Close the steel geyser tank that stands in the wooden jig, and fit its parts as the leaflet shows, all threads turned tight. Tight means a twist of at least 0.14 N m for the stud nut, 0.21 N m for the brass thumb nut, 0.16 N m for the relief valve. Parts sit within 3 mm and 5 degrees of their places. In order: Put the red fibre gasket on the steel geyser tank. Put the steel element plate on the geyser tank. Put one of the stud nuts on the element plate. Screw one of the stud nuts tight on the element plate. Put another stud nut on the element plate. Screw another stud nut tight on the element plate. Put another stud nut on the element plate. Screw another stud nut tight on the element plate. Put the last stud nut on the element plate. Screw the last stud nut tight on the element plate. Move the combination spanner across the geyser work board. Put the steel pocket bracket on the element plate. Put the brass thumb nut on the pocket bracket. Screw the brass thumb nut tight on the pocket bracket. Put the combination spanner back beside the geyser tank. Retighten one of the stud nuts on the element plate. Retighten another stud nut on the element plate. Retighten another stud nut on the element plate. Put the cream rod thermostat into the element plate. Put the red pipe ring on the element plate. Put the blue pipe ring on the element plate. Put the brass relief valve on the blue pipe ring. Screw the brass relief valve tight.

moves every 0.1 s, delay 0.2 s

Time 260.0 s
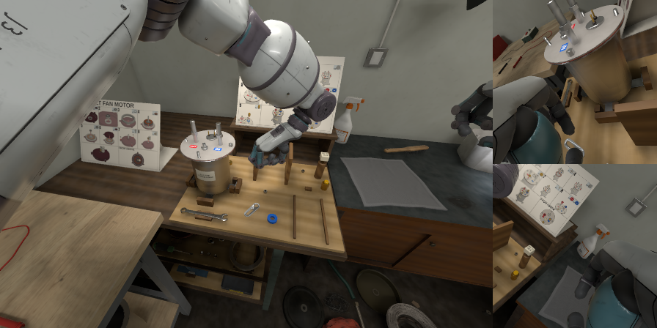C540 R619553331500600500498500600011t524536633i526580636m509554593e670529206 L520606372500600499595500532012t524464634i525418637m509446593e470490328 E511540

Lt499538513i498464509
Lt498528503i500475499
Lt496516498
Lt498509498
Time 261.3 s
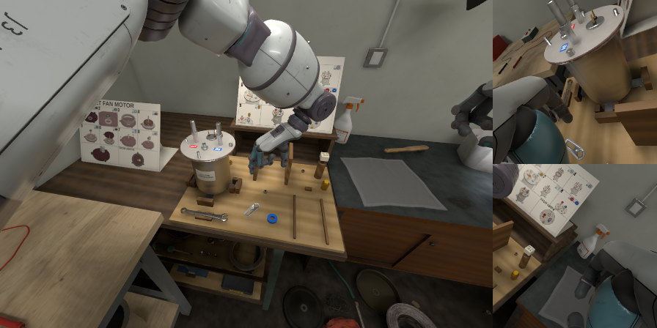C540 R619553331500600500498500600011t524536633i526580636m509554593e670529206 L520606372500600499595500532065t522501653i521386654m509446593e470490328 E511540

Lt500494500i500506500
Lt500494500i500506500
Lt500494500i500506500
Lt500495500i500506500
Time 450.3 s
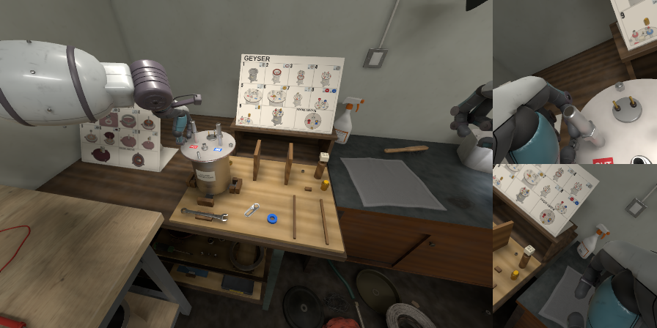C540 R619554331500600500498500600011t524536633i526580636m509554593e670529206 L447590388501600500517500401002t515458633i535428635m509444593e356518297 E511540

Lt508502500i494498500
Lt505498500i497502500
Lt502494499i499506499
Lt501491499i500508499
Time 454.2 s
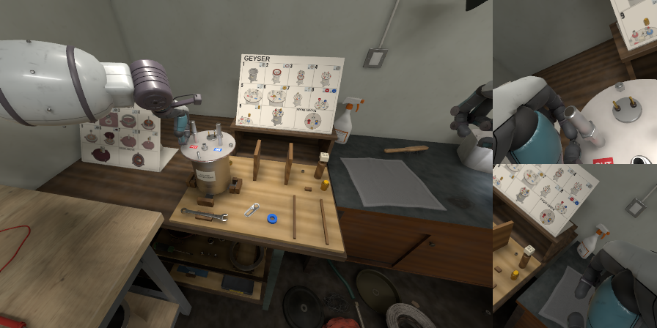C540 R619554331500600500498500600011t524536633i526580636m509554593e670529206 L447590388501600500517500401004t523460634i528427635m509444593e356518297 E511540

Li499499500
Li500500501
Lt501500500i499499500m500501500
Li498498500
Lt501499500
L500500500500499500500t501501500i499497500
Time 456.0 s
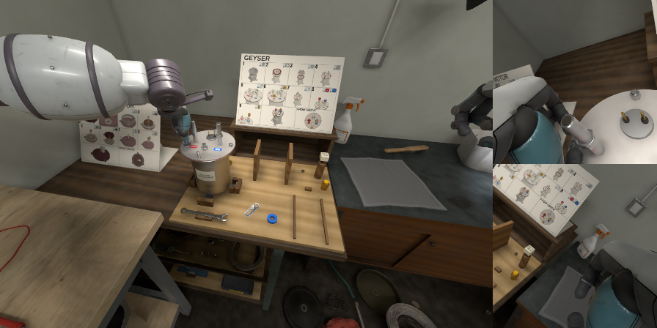C540 R619553331500600500498500600011t524536633i526580636m509554593e670529206 L447590388500600500542500409011t524464633i526420636m509445593e362515302 E511540

L499503499
L499504499
L500505500
L500505500
L500500500
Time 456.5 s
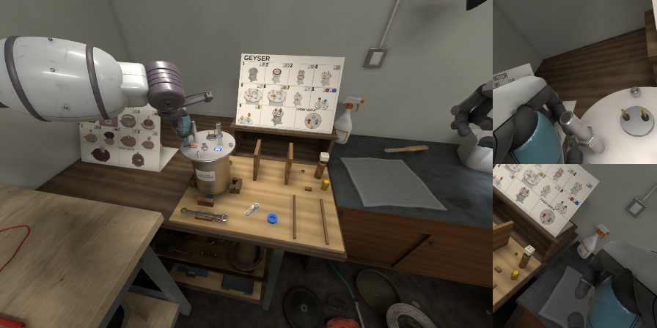C540 R619553331500600500498500600011t524536633i526580636m509554593e670529206 L447591388500600500542500409011t524464633i526420635m509445593e361516302 E511540

Li499499501
hold
hold
hold
hold
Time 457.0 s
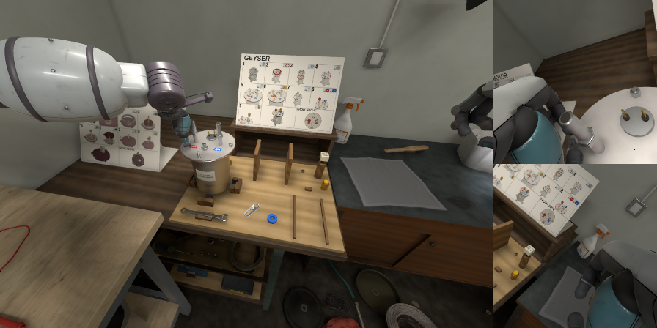C540 R619553331500600500498500600011t524536633i526580636m509554593e670529206 L447591388500600500542500409011t524464633i526420635m509445593e361516302 E511540

L500500501t500499500i500501500
L499499503500499501500t500495500i501505500
hold
Li501505500
Lt500502500i500505500
Li500505500
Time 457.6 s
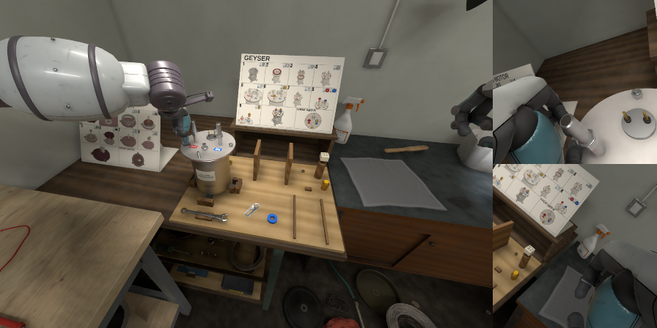C540 R619553331500600500498500600011t524536633i526580636m509554593e670529206 L446590388499600500543500410006t524461634i527424635m509445593e362516302 E511540

Li500505500
Li501505500
Li501505500
Lt501493498i501504498m500500499
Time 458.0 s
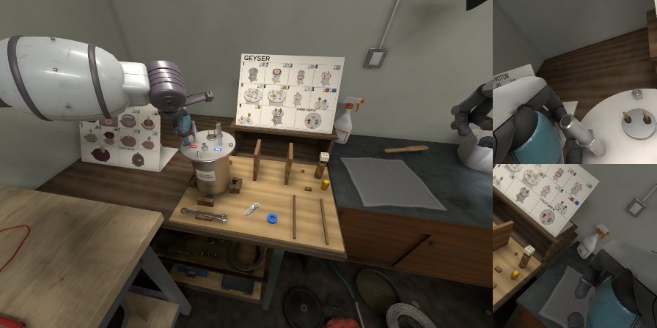C540 R619553331500600500498500600011t524536633i526580636m509554593e670529206 L446590389499600500543500410005t524463634i527430636m509445593e362516302 E511540

Lt501488496i501507495m500501496
Lt501485494i502511492
Lt501490496i502508494m500500496
Lt501494498i502506496m500500496
Lm500500496
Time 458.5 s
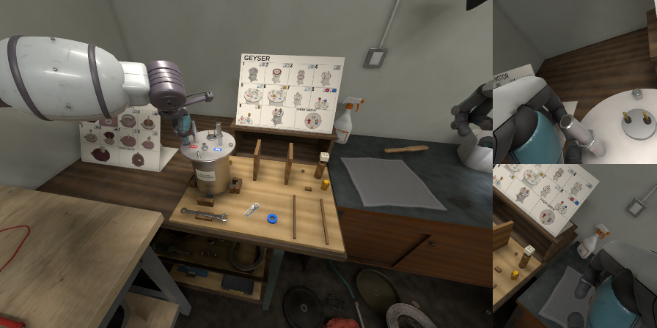C540 R619553331500600500498500600011t524536633i526580636m509554593e670529206 L446590389499600500543501410001t524460633i527431636m509446589e362516302 E511540

Li501507496m500500496
Lm500500496
hold
Lm500500496
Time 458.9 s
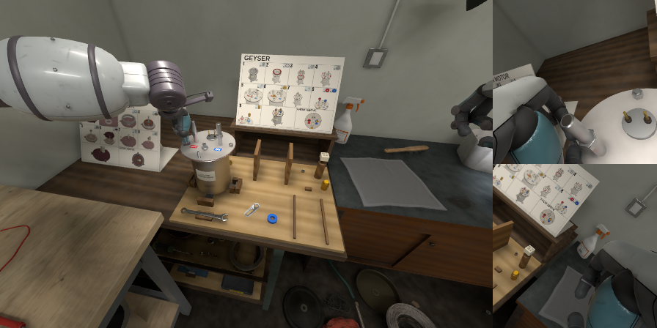C540 R619553331500600500498500600011t524536633i526580636m509554593e670529206 L446590389499600500543501410001t524460633i528431636m509446584e362516302 E511540

hold
hold
Lm500498499
hold
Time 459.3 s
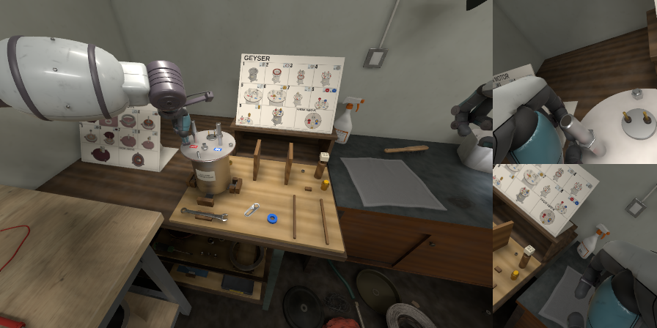C540 R619553331500600500498500600011t524536633i526580636m509554593e670529206 L446590389499600500543501410002t524460633i528431636m509445579e362516302 E511540

hold
L501500501500504500500t500497499i500503498m500501500
L501500501500508500500t500499500i500501500
L500500501499510499500t500501500i500499500
L501500501499512499500
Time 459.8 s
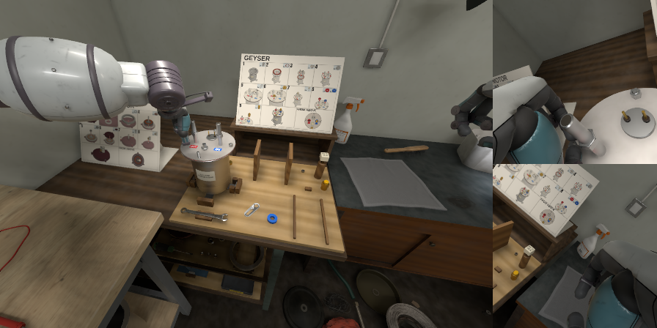C540 R619553331500600500498500600011t524536633i526580636m509554593e670529206 L446590389499600500538501407002t524460633i527431636m509445579e361516302 E511540

L501501501500512500500t500501500i500498500
L500501501500511500500t500501500i500498500
L500500501500509499500t501504500i500496500
L500500501500507499500t501504500e495498494
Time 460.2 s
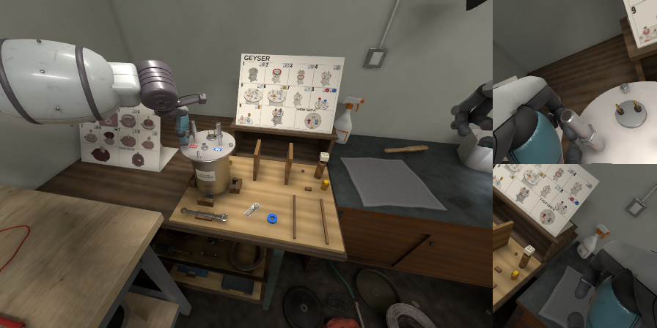C540 R619553331500600500498500600011t524536633i526580636m509554593e670529206 L447590389499600500523500403004t524462633i528429636m509445579e358518299 E511540

L500500500
L500499500500501500500t499499500i499496500m500501506
Lt499497500i499497500m500500507
L500500500t499496500m500499509
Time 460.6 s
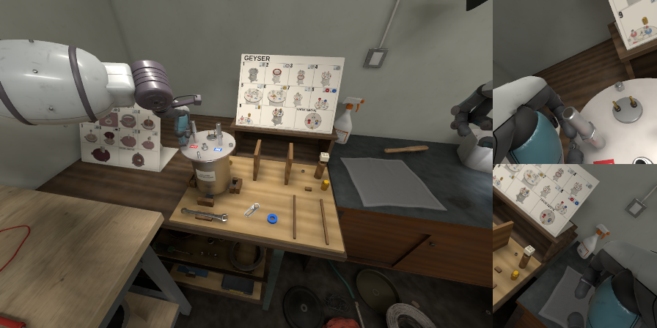C540 R619553331500600500498500600011t524536633i526580636m509554593e670529206 L447590389500600500515500401009t525465633i527425636m509446580e357518297 E511540

Lt500498500i500503500m500500509
Lt500496500i500506500
Lt500499500
Li501506500
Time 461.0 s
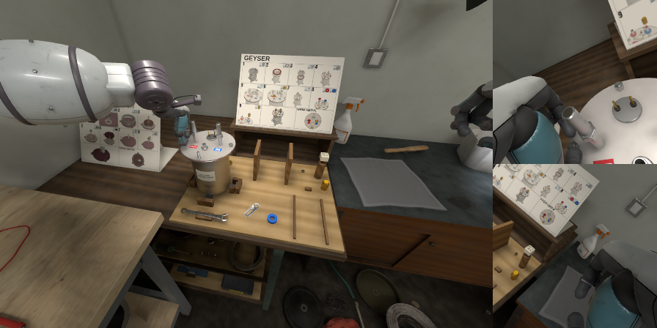C540 R619553331500600500498500600011t524536633i526580636m509554593e670529206 L447590389500600500515500401005t524462633i527426636m509446592e357518297 E511540

Lt500501500i501506500
Lt500499500i500503500
Lt501494498i501503497m500500499
Lt502488495i502508494m500500496
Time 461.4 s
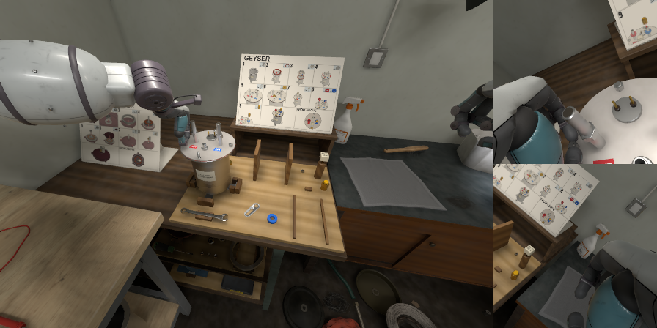C540 R619554331500600500498500600011t524536633i526580636m509554593e670529206 L447590389500600500515500401003t524462634i528432636m509446593e356518297 E511540

Lt502483492i503512491
Lm500500496
Lt502483493i501515492m500500496
Li498514493m500500496
Li499514492m500500496
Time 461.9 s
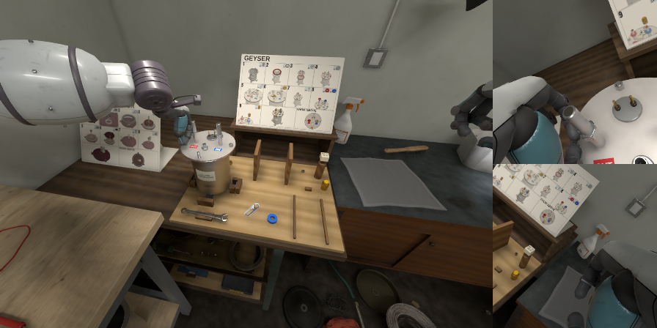C540 R619553331500600500498500600011t524536633i526580636m509554593e670529206 L447590389500600500515500401000t524459633i533433634m509446588e357518297 E511540

Lt504483492m500500496
hold
Lm500500497
hold
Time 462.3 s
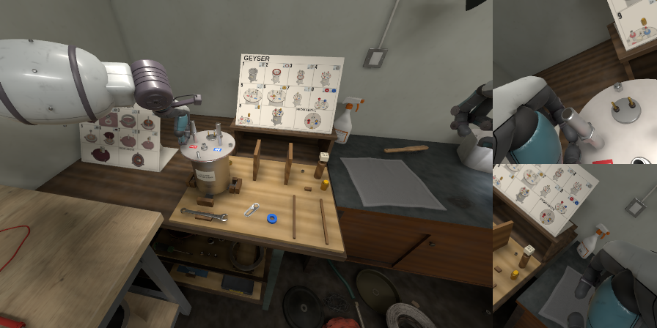C540 R619554331500600500498500600011t524536633i526580636m509554593e670529206 L447590389500600500515500401000t523459634i528432636m509446582e356518297 E511540

Lm500499498
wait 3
L500502500
hold
hold
L500502500500507500500
L500502501500514500500
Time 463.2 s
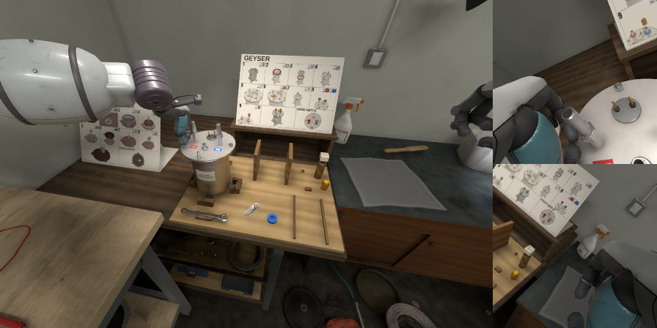C540 R619553331500600500498500600011t524536633i526580636m509554593e670529206 L447590389500600500515500401000t523459634i528432636m509445579e357518297 E511540

L500502501500516500500
L500502501500516500500
L501502501500517500500
L501502502500517500500
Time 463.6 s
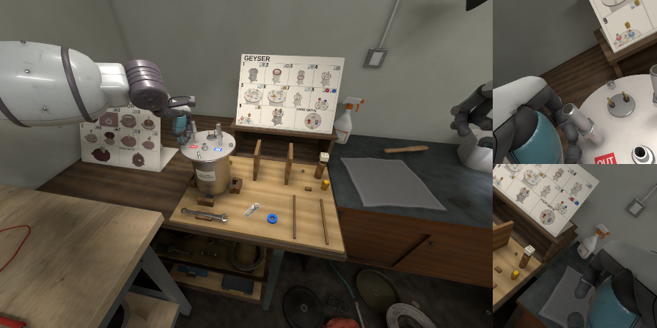C540 R619553331500600500498500600011t524536633i526580636m509554593e670529206 L447590389500600500500500400001t524459634i528432636m509445579e354519295 E511540

L501502502500517500500
L501502502500516499500e496502495
L501502502500512499500
L501502502500508500500
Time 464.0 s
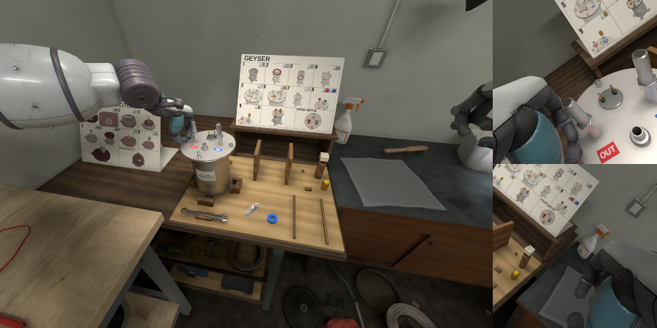C540 R619553331500600500498500600011t524536633i526580636m509554593e670529206 L447590389499600500474500404001t525460634i528432636m509445579e351522292 E511540

L502502502500506500500
L500501501500500500500
hold
hold
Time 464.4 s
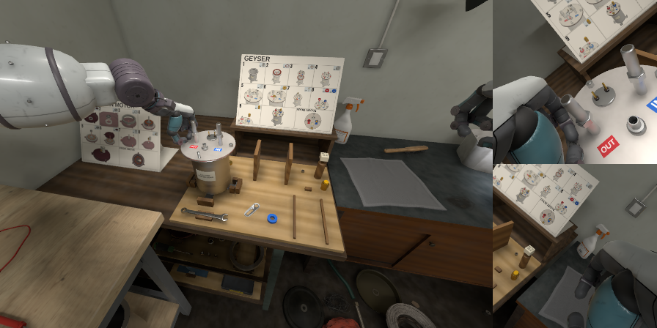C540 R619553331500600500498500600011t524536633i526580636m509554593e670529206 L448590390500600500464500407001t526460634i528432636m509445579e351522291 E511540

L500501501500500500500
hold
L501501501500501500500
L501501501500507500500
L501501501500514500500
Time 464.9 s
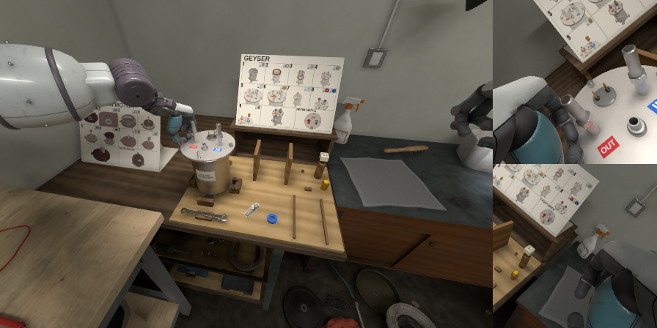C540 R619553331500600500498500600011t524536633i526580636m509554593e670529206 L447590389500600500466499406001t525460634i528432636m509445579e351522291 E511540

L501501501500513500500
hold
hold
L501501500500509500500
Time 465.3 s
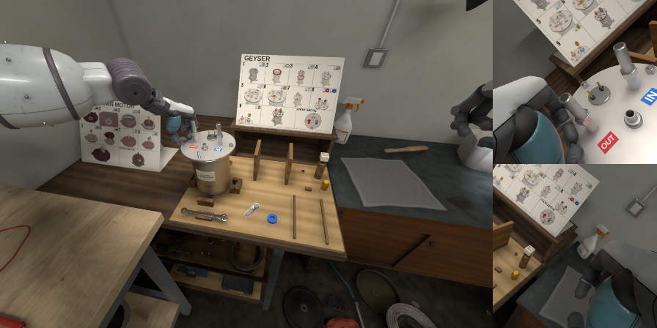C540 R619553331500600500498500600011t524536633i526580636m509554593e670529206 L448590389499600500454499411001t527460634i528432636m509445579e350523291 E511540

L502501500500515500500
L501501500500512499500e500501500
hold
hold
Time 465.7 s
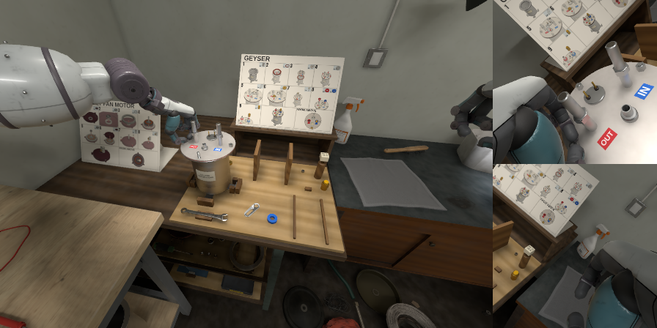C540 R619554331500600500498500600011t524536633i526580636m509554593e670529206 L448590389499600500444499417002t527460634i528432636m509445579e350523290 E511540

hold
L501501500500509500500
L501501500500515500500
L501501500500512500500
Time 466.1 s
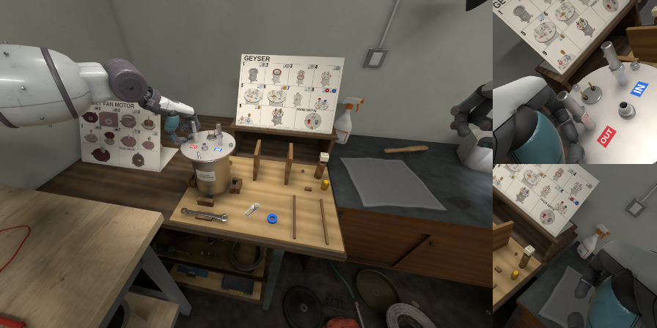C540 R619554331500600500498500600011t524536633i526580636m509554593e670529206 L448590389500600500441500419002t527460634i528432636m509445579e350523290 E511540

Lt498482490m500499499
hold
hold
Lt498491496i501508496
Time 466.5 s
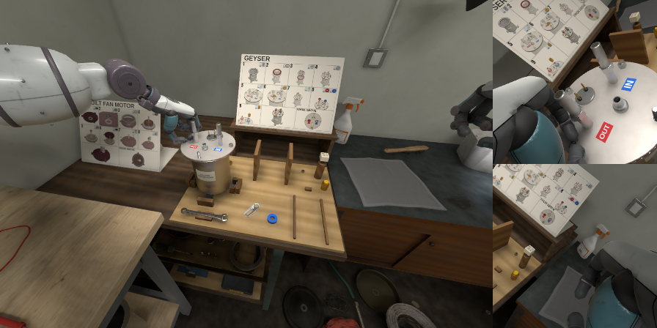C540 R619554331500600500498500600011t524536633i526580636m509554593e670529206 L448590389500600500430500429002t528460634i528432637m509444578e350524291 E511540

Lt501500500i500501500m500501501
Lt500501500i500499500
hold
Lt500502500i500498500
Lt500502500i500498500
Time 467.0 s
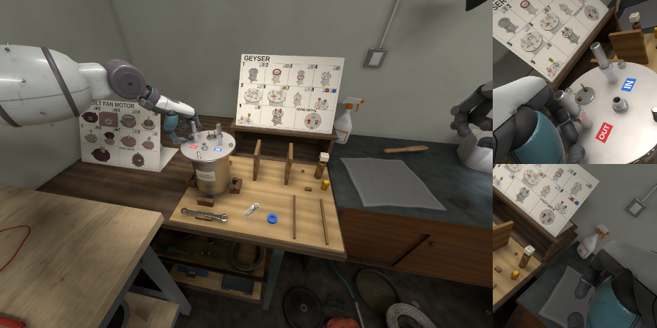C540 R619554331500600500498500600011t524536633i526580636m509554593e670529206 L448590389500600500430500429003t528461634i528431637m509445579e350524291 E511540

Lt500506500i500495500
Lt498507500i499489499m500501506
Lt497504499m500500507
Lt497500499i499495499m500500507
Lt498497500m500500507
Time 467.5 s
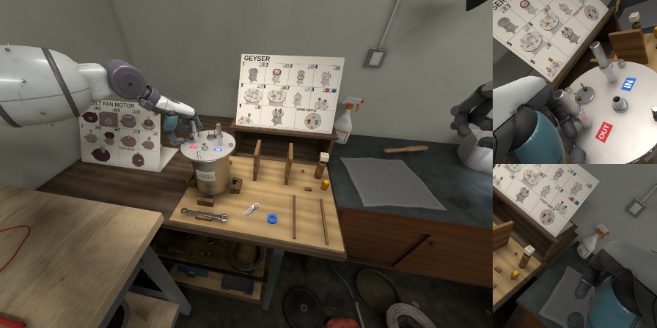C540 R619554331500600500498500600011t524536633i526580636m509554593e670529206 L448590389500600500430500429013t527467634i527422636m509446583e350524291 E511540

Lt499497500m499501506
hold
Lm500500502
hold
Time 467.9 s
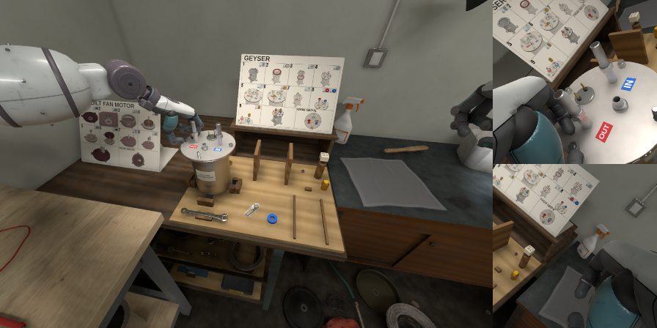C540 R619554331500600500498500600011t524536633i526580636m509554593e670529206 L448590389500600500430500429012t525465634i526420635m508446592e350524291 E511540

hold
L500500500500495500500
L500500500500490500500
L500500499500486500500e500493498
L500500499500484500500
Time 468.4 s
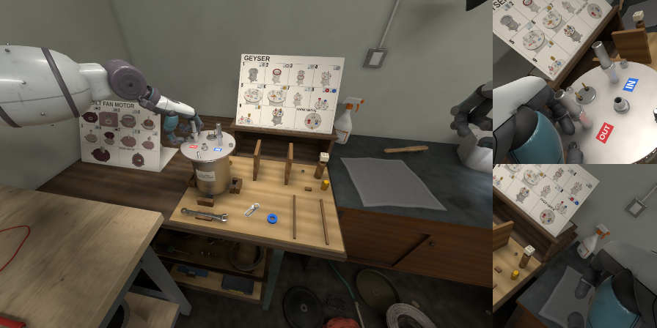C540 R619554331500600500498500600011t524536633i526580636m509554593e670529206 L448590389500600500435500424011t525464633i526420635m509446593e350524290 E511540

L500499499500482500500
L500499500501481500500
L499500500501480500500
L500500499500481500500
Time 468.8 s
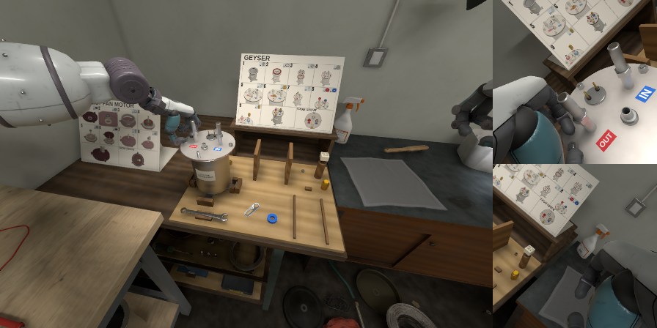C540 R619553331500600500498500600011t524536633i526580636m509554593e670529206 L448589389500600500456500410011t525464633i526420635m509446593e350522290 E511540

L500500499500481501500
L500500500500481501500e507494508
L500500500500481500500
L500500499500481500500
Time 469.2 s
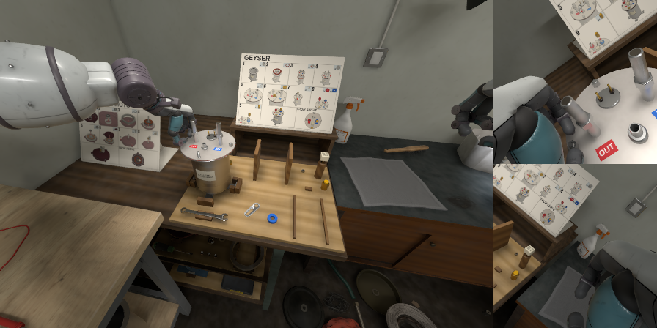C540 R619553331500600500498500600011t524536633i526580636m509554593e670529206 L447590389500600500480500402011t525464633i526420635m509446593e351521291 E511540

L500500499500481501500e509493510
L500499500500481501500
L500500500500481500500
L500501499500482500500e513492512
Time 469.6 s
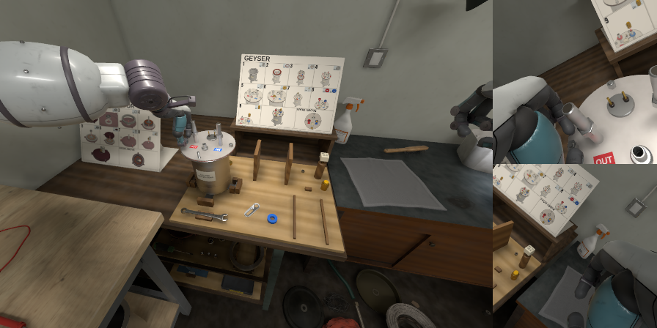C540 R619554331500600500498500600011t524536633i526580636m509554593e670529206 L447590389500600500511500401011t525464633i526420635m509446593e356518296 E511540

L500500499500484501500
L500499500500486501500
L500500500500489501500
L500500500500491501500
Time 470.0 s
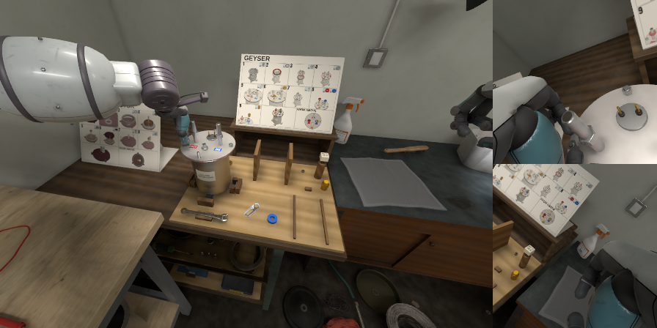C540 R619554331500600500498500600011t524536633i526580636m509554593e670529206 L447590388500600500535500406011t525464633i526420635m509446593e360516301 E511540

hold
L500500500500498500500
hold
hold
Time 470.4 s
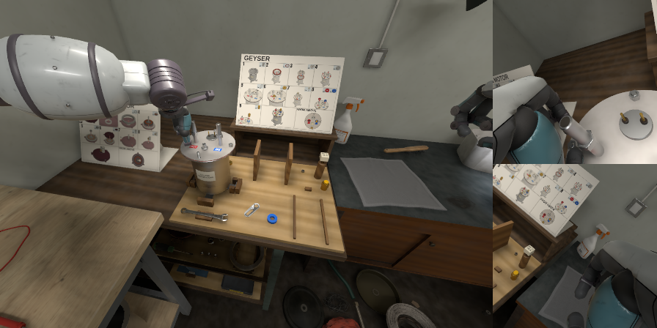C540 R619554331500600500498500600011t524536633i526580636m509554593e670529206 L447590388500600500543500410011t525464633i526420635m509446593e362515303 E511540

L498502500t500499500i500502500
L497503501t499496500i500505500
hold
Lt500497500i501505500
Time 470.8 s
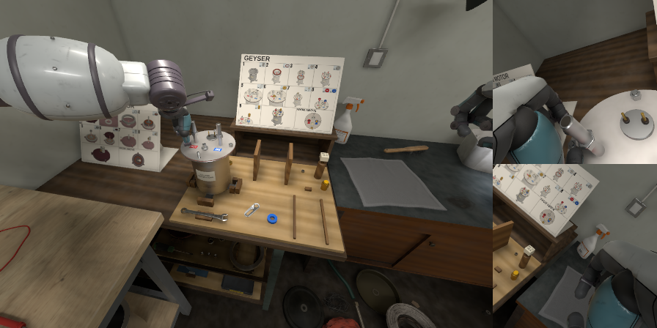C540 R619554331500600500498500600011t524536633i526580636m509554593e670529206 L447590388500600500543500410009t524463634i526422635m509446593e362516302 E511540

Lt500502500i500505500
Li500505500
Li500505500
Li501505500
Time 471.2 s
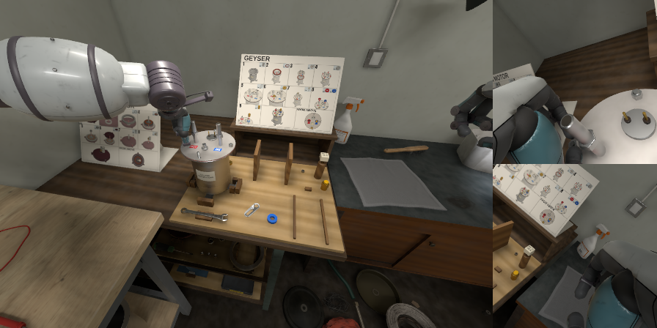C540 R619554331500600500498500600011t524536633i526580636m509554593e670529206 L446590389500600500543500410005t524462634i527428635m509446593e362516302 E511540

Lt500497499i500501499
Lt501492497i501505496m500500498
Lt502487495i502509494m500501496
Lt501487495i502511494
Lm500500496
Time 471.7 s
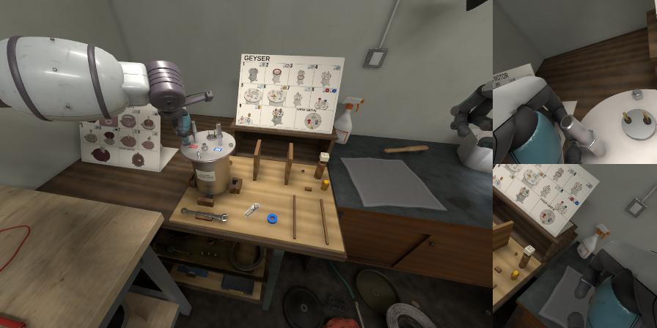C540 R619554331500600500498500600011t524536633i526580636m509554593e670529206 L446591389500600500543500410001t524460633i527431635m509446591e362516302 E511540

Lt501493498i502507497m500500496
Li501507497m500500496
Lm500500496
Lt501491496i502509495m500500496
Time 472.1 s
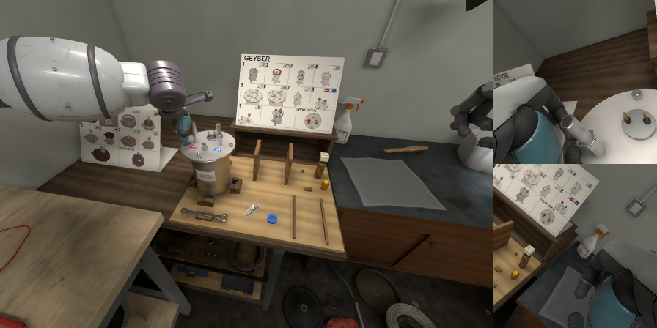C540 R619554331500600500498500600011t524536633i526580636m509554593e670529206 L446590389500600500543500410001t524460633i528431635m509446586e362516302 E511540

Lt501489495i502511494m500500496
Lt501488494i502512493m500499497
Lt501486494i502514492m500499498
Lt502485493i503515491m500498498
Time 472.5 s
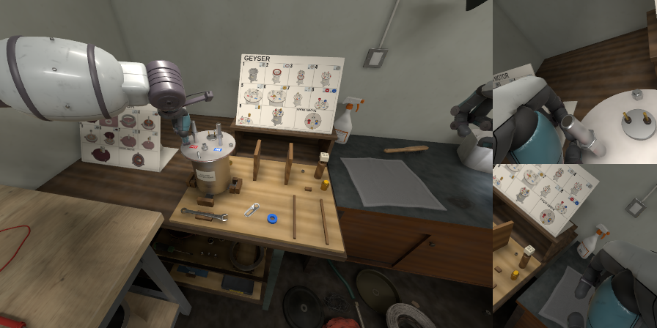C540 R619554331500600500498500600011t524536633i526580636m509554593e670529206 L446590389500600500543500410001t524459633i527431635m509446580e362516302 E511540

hold
hold
L501501501500508500500
L501501501499514500500
L501501501500513500500
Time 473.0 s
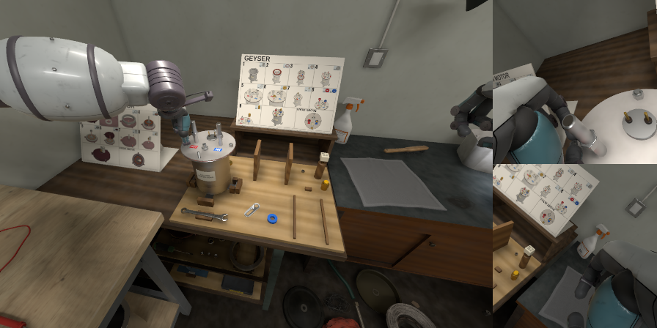C540 R619554331500600500498500600011t524536633i526580636m509554593e670529206 L446590389500600500542500409002t525459633i530431636m509444579e361516302 E511540

L501501501500509500500
L501501501500506500500
L501501501500506500500e497498496
L501501501500506500500
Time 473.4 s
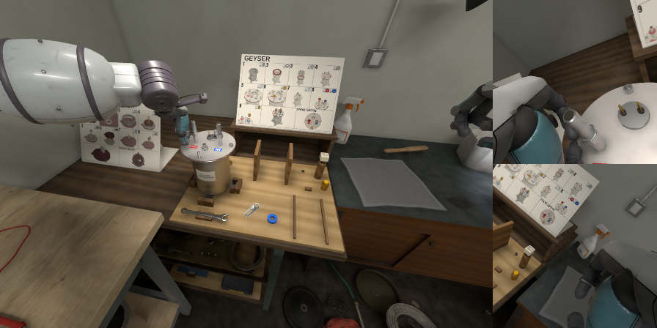C540 R619553331500600500498500600011t524536633i526580636m509554593e670529206 L447590389500600500527500404002t526459633i530431636m509444579e358518299 E511540

L501501501500507500500
L501501501500510500500
L501501501500514500500
L500501501500517500500
